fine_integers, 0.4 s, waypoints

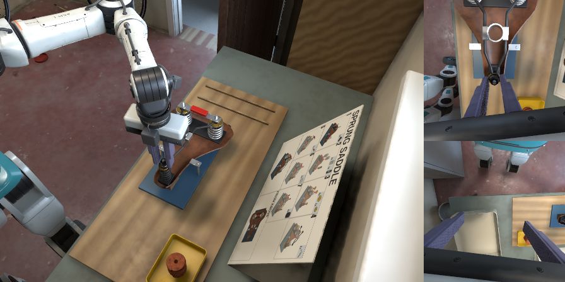R 342 -6 389, 0 0 -100, 0 100 0, 128. L 390 390 162, 1 0 -100, 94 35 1, 24. Base. Camera 746 100 870, -34 47 -81, 79 61 2
34206,-634,38876,1,-31413,-3,12800,39004,39036,16167,17899,25766,52,2403,0,0,0

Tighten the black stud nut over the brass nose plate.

34214,-613,38877,0,-31413,-6,12800,39003,39024,16205,4328,31098,33,2403,-19,0,1
